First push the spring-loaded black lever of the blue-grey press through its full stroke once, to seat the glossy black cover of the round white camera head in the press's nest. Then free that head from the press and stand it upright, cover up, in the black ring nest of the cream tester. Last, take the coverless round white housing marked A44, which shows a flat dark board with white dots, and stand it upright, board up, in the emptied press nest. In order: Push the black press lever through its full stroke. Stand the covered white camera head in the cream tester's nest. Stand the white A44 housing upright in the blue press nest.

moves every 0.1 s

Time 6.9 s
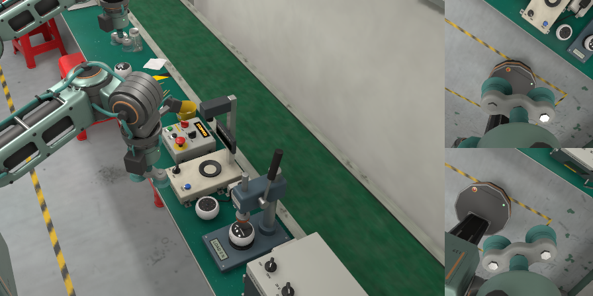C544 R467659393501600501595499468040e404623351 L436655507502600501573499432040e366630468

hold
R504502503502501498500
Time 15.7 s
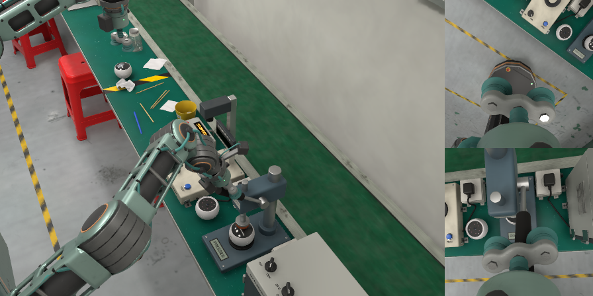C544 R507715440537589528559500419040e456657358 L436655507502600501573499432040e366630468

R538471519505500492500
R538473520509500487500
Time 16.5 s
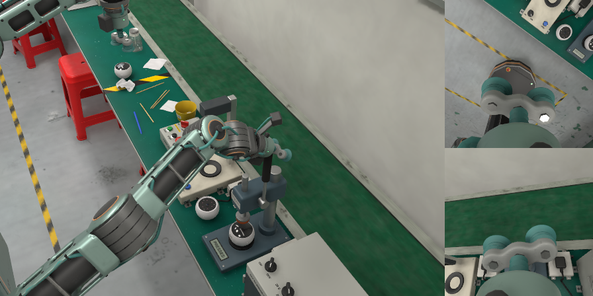C544 R538699456565559548559500420040e457665370 L436655507502600501573499432040e366630468

R529495515506500491500
R521494511504500494500
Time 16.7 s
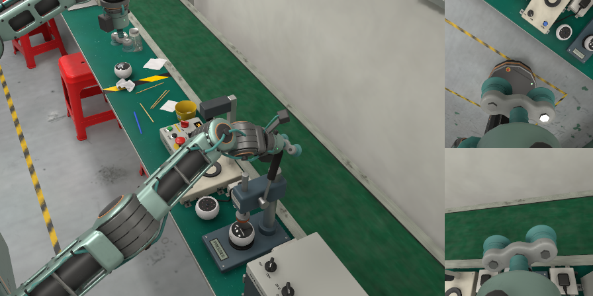C544 R543698459567555550560500420040e457671375 L436655507502600501573499432040e366630468

R505487502
R490479493
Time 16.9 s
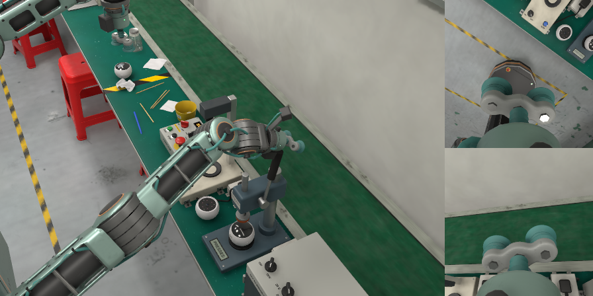C544 R544694459569552551559500420040e456672376 L436655507502600501573499432040e366630468

R484478488
R484484488
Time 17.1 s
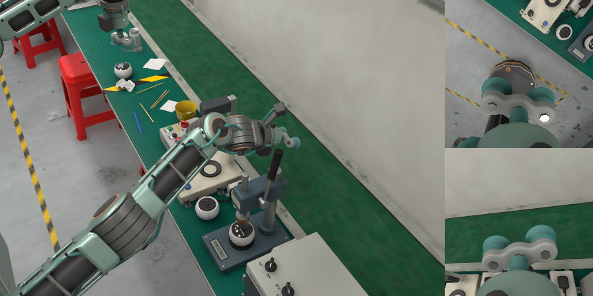C544 R540690457569551551559500420040e456666371 L436655507502600501573499432040e366630468

R491493493
hold
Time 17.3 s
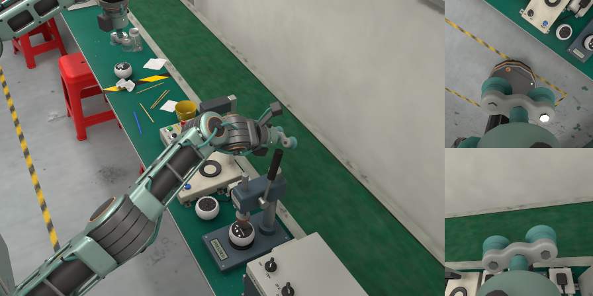C544 R539688455569551551559500420040e456663368 L436655507502600501573499432040e366630468

hold
hold
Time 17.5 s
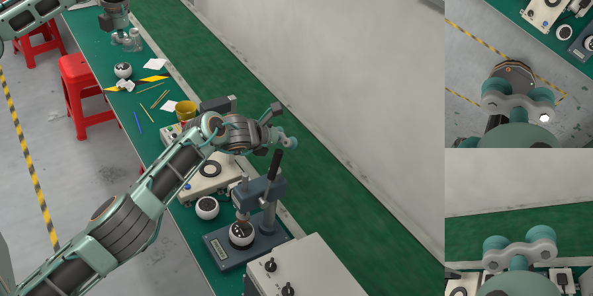C544 R539689456569552551559500420040e456663368 L436655507502600501573499432040e366630468

R494496495 L502507496499499497500
R487493490 L506515491498497494500
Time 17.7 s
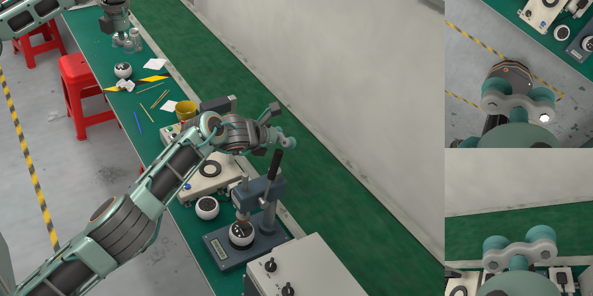C544 R538688455569552551559500420040e457662366 L436656507504600500574497433040e365630467

R478489484 L510526485498495490500
R471487479499500502500 L514535481497494487500
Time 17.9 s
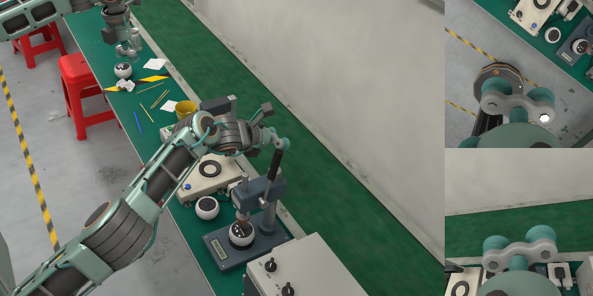C544 R532685451569552551559500420040e456658361 L440664503513599498576489436040e362628465

R468486475497500504500 L515540478496493485500
R469487472495500507500 L516542477495492484500
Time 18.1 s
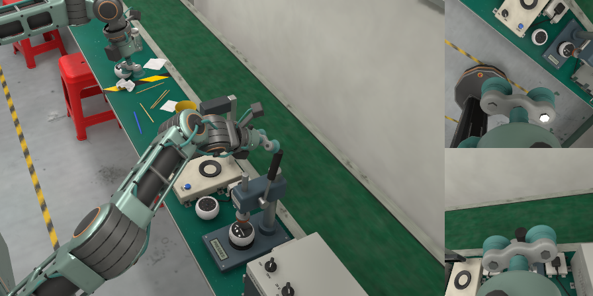C544 R525682445567555549559500420040e455653354 L443673498524597496578478441040e359626463

R469488470493500510500 L517544478495492483500
R471489469492500512500 L517543478495492483500e491496496
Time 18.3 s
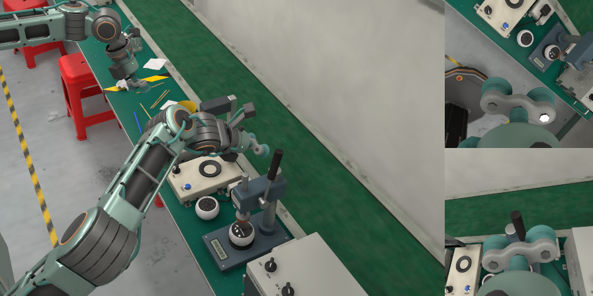C544 R519680438563562547560500420040e453648348 L447682493536593494578467446040e357625460

R474490469491500513500 L517543478495492484500e495498499
R477491470490501514500 L518543478496492484500
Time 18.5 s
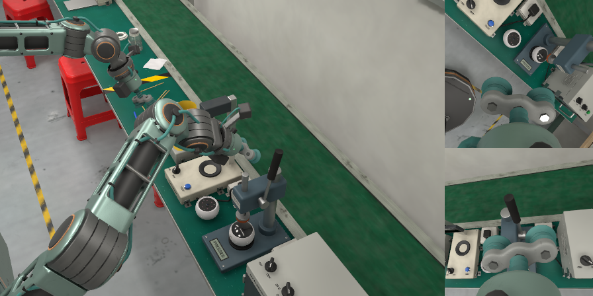C544 R513677432557570542559500420040e450645344 L451691489546588493576456452040e356624460

R481494476492501512500 L518544478496492483500
R487496484494500508500 L518544478495492483500
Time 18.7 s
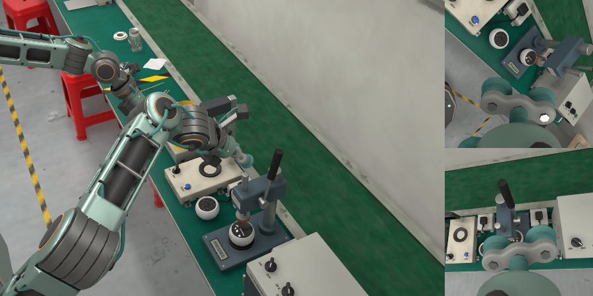C544 R509676427552577538559500419040e448642343 L454701484557582493573446458040e358625460

R494498492 L518544478495492483500
L519544478496492483500
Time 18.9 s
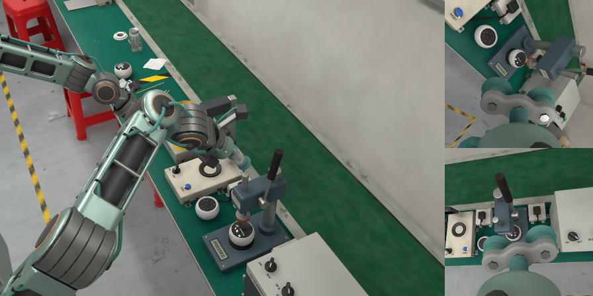C544 R508676426550578537559500419040e447641342 L458710479567574494568436465040e361626461

R500500500499500501500 L519545479496492483500
L520544479495492484500
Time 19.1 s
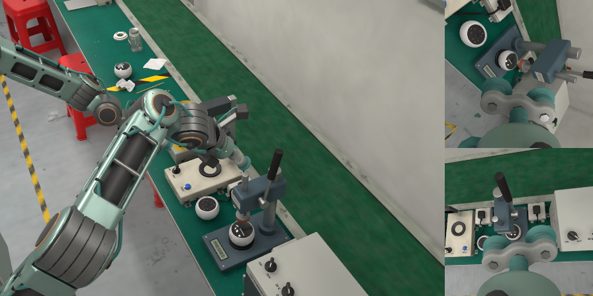C544 R509676426550579536559500420040e447641343 L463720475576565496562427470040e368629462

L520545478495492484500e541526512
L520545479495492483500
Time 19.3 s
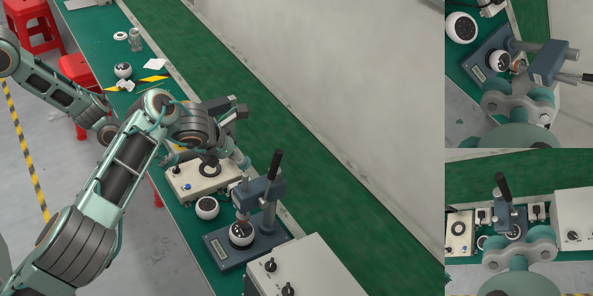C544 R508676426550579536559500419040e447641343 L467729470583556498554419477040e376634465

L521545479496492483500
L521544480496492483500
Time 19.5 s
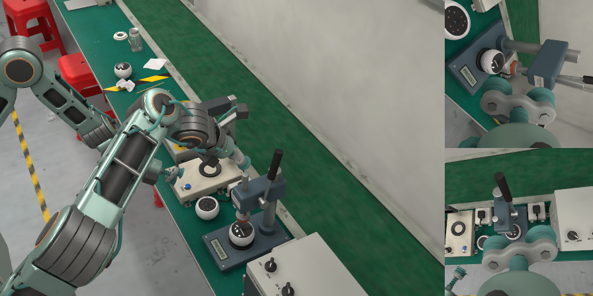C544 R508676426550579536559500419040e447641343 L472739466589545502545412482040e387642466

L522544479495492483500
L522544480495492484500
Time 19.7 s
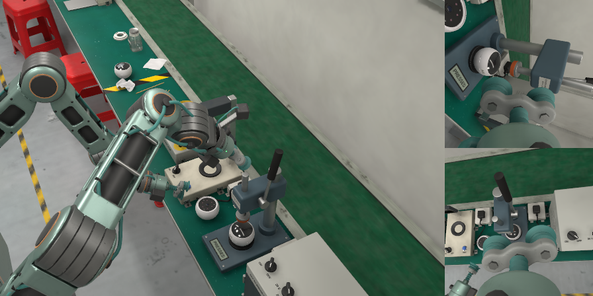C544 R509676426550579536559500419040e447641343 L476748461594535505535407488040e397653466

L522544480496492484500
L522545480496492483500e537568504
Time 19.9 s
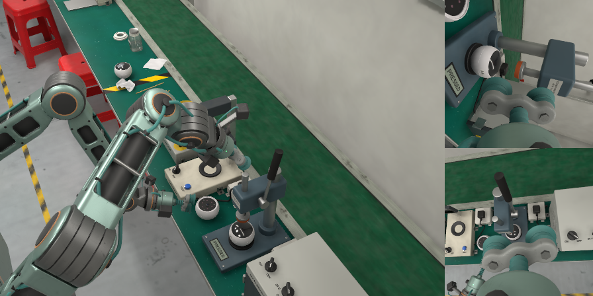C544 R509676426550579536559500419040e447641343 L481758457597523510524403493040e406665466

L521542481496492484500e530570503
L519540483496492485500
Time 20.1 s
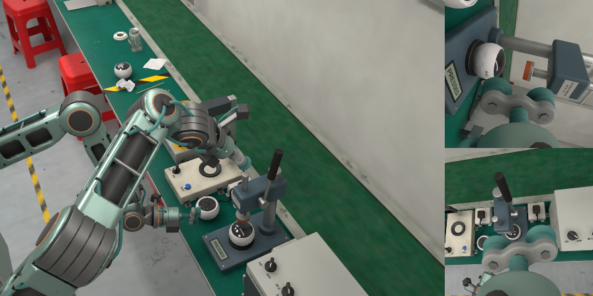C544 R509676426550579536559500419040e447641343 L486766453598513515513401497040e413680467

L515531486497494488500
L510521490498496492500
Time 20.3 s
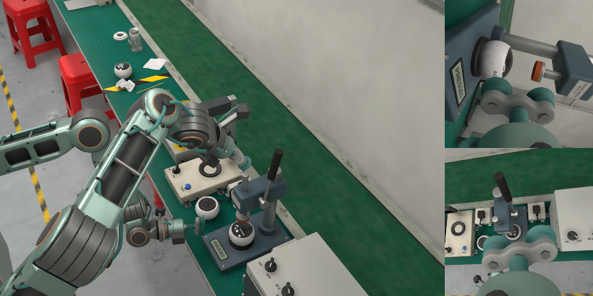C544 R509676426550579536559500419040e447641343 L489772450598505519505400500040e417692466

L505510495
hold
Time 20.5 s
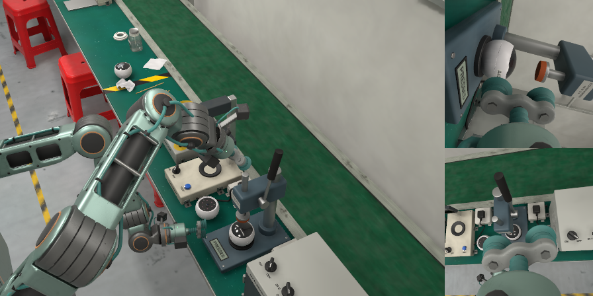C544 R509676426550579536559500419040e447641343 L490774450598504520504400500040e418696465

hold
hold
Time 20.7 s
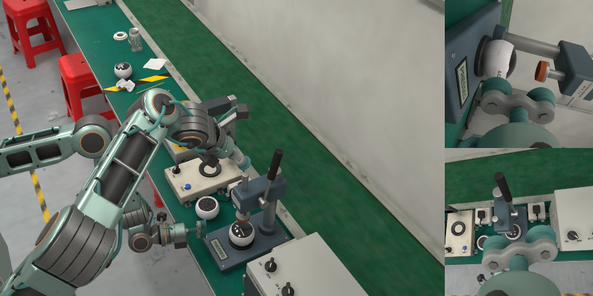C544 R508676426550579536559500419040e447641343 L490774450598504520504400500040e418697465

L509502501
L519505502500500500460
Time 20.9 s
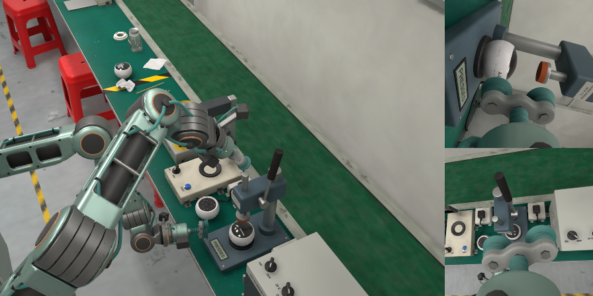C544 R508676426550579536559500419040e447641343 L492775450598504520504400500040e418697465

L529507503
L533508504
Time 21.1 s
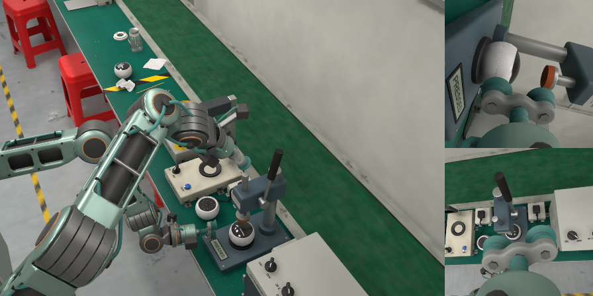C544 R509676426550579536559500419040e447641343 L497776450598503520503400500000e418701464

L530506504
L522503504
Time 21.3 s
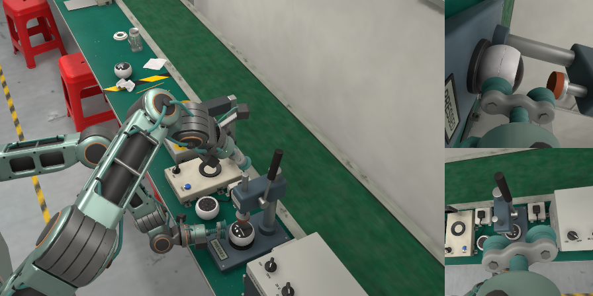C544 R509676426550579536559500419040e447641343 L505777452598503520503400500000e419704463

L515501503
L510500502
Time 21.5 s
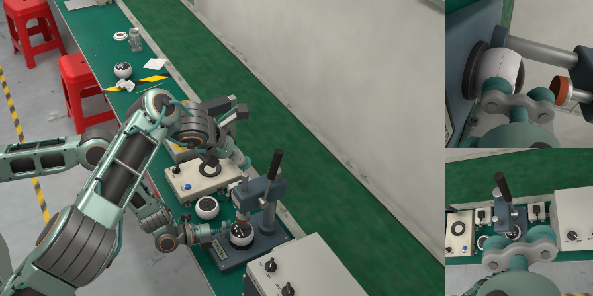C544 R509676426550579536559500419040e447641343 L508778452598504520504400500000e419706462

L505500501
hold
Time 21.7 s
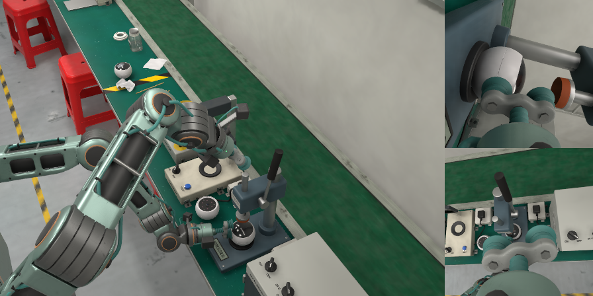C544 R508676426550579536559500419040e447641343 L509778452598505520505400501000e419707462

hold
hold
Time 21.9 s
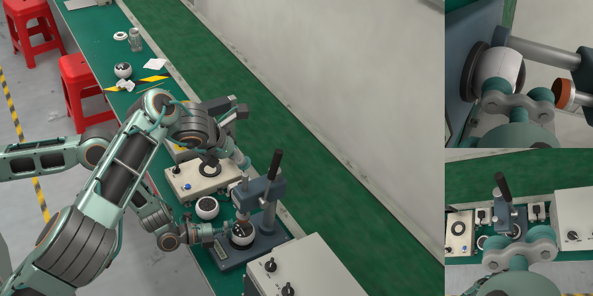C544 R509676426550579536559500419040e447641343 L509778452598505520505400501000e419706463

L497493499e499496503
L492486497e498488505
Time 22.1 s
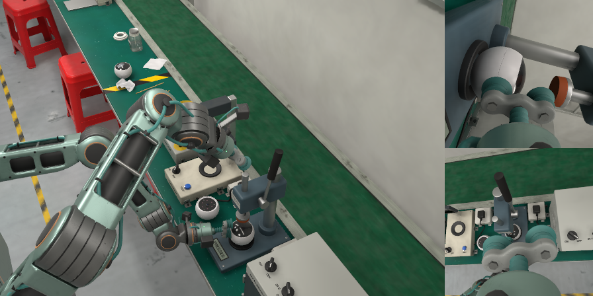C544 R509676426550579536559500419040e447641343 L508776452598506520506400501000e419705463

L480485495e498482503
L469490492e498483502
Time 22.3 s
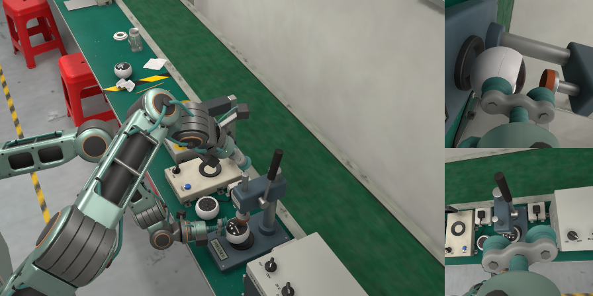C544 R509676426550579536559500419040e447641343 L503773451598506520506400501000e418701465

L469493491500500497500e498486502
L477495493
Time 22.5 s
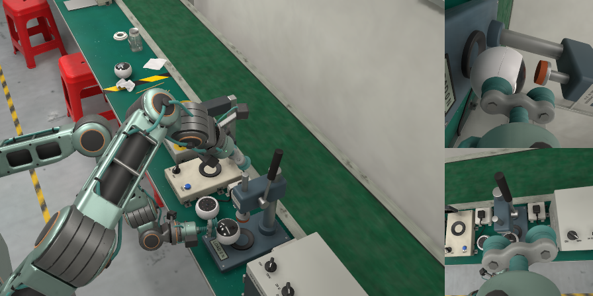C544 R508676426550579536559500419040e447641343 L496772449598506520506400501000e417697466

L488498496
L496500499
